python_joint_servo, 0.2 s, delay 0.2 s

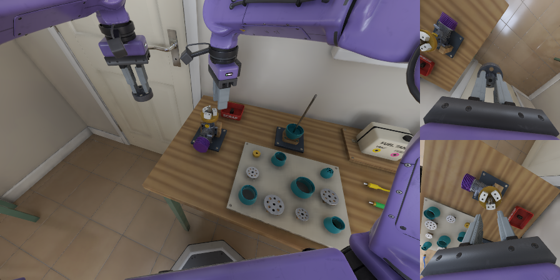R joints 154 3 30 79 13 -96 139, 516 -87 169, 0 0 -100, 99 16 0, 34. L joints 148 8 32 65 13 -110 60, 553 143 210, 0 0 -100, 0 100 0, 21. Torso joints 563. Base. Head -7 50. Camera 127 -8 454, 64 -8 -77, -12 -99 0
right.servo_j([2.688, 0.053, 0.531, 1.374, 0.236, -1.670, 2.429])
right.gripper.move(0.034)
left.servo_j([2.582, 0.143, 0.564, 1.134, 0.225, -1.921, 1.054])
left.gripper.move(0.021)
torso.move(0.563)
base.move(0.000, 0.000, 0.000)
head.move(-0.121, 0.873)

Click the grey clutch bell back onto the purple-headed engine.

right.servo_j([2.728, 0.341, 0.616, 1.454, 0.072, -1.839, 1.952])
right.gripper.move(0.074)
left.servo_j([2.563, -0.011, 0.627, 1.061, 0.309, -1.934, 1.172])
left.gripper.move(0.000)
